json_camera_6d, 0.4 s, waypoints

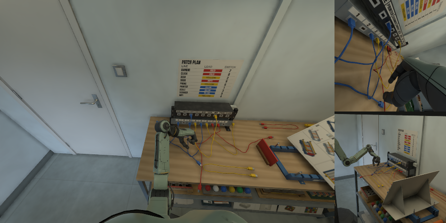R 154 221 777, 38 86 33, 83 -48 29, 16, tips 19 31 149, 20 81 150, 8 53 90, -13 48 79. Base. Head -43 41. Camera 782, 0 -75 -66
{"arm": {"position": [0.154, 0.221, 0.777], "rotation": [-0.412, -0.167, 0.895, 0.830, -0.475, 0.293], "gripper": 0.016, "thumb": [0.019, 0.031, 0.149], "index": [0.020, 0.081, 0.150], "middle": [0.008, 0.053, 0.090], "ring": [-0.013, 0.048, 0.079]}, "base": [0.000, 0.000, 0.000], "head": [-0.744, 0.722]}

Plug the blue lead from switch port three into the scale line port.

{"arm": {"position": [0.163, 0.253, 0.745], "rotation": [-0.449, 0.098, 0.888, 0.781, -0.440, 0.444], "gripper": 0.016, "thumb": [0.019, 0.032, 0.149], "index": [0.020, 0.080, 0.150], "middle": [0.008, 0.053, 0.089], "ring": [-0.014, 0.048, 0.080]}, "base": [0.000, 0.000, 0.000], "head": [-0.742, 0.722]}
